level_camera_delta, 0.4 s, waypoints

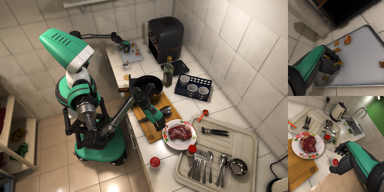R 36 861 514, -1 100 0, 81 0 -58, 54, tips 15 12 124, 21 81 126, 4 81 126, -12 82 122, -27 84 109. L -210 1099 1483, -1 100 -1, -83 -1 -56, 8, tips 15 -33 124, 25 -55 126, 7 -57 125, -10 -40 66, -21 -39 59. Base. Camera 1123, -3 77 63, 100 4 0

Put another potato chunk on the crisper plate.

R500500499500500500501t500500500i500500500r500500500l500500500 L500446500500500500492t502486496i498507497m500506497r500500496l501499496 B500501500
